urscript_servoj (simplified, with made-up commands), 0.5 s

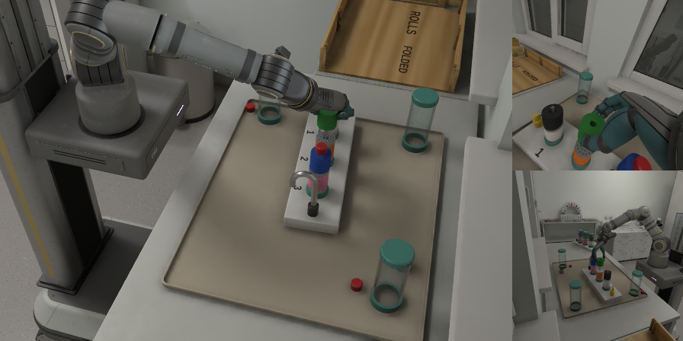R joints 64 38 65 99 6 34 -17, 545 24 176, -9 50 -86, 98 17 0, 33, tips 13 16 104, 20 61 105, 5 62 105. Torso joints 475. Base. Camera 680 -951 969, -20 68 -70, 96 28 0
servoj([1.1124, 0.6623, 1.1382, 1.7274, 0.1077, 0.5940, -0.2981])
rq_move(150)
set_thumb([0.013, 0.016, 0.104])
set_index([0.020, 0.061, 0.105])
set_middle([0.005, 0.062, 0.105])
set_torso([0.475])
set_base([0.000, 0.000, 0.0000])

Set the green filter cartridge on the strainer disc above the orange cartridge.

servoj([1.0873, 0.7306, 1.0955, 1.7668, 0.0840, 0.5120, -0.3389])
rq_move(137)
set_thumb([0.013, 0.013, 0.105])
set_index([0.020, 0.064, 0.106])
set_middle([0.005, 0.064, 0.105])
